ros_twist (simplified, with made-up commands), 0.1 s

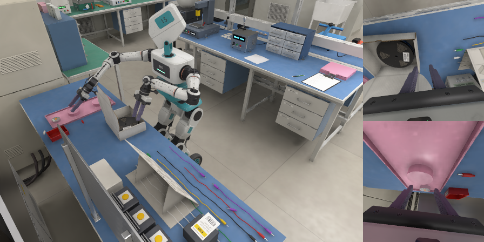R 762 -337 868, 77 -12 -63, 16 99 0, 72. L 510 199 962, 47 0 -88, 0 100 0, 38. Base. Camera 1087 1333 1909, -51 -60 -62, -76 65 0

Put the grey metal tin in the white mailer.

right_twist: {linear: {x: 0.000, y: 0.000, z: 0.000}, angular: {x: 0.00, y: 0.00, z: 0.00}}
right_gripper: {position: 0.072}
left_twist: {linear: {x: 0.000, y: 0.000, z: 0.000}, angular: {x: 0.00, y: 0.00, z: 0.00}}
left_gripper: {position: 0.039}
cmd_vel: {linear: {x: 0.224, y: 0.000}, angular: {z: 0.00}}
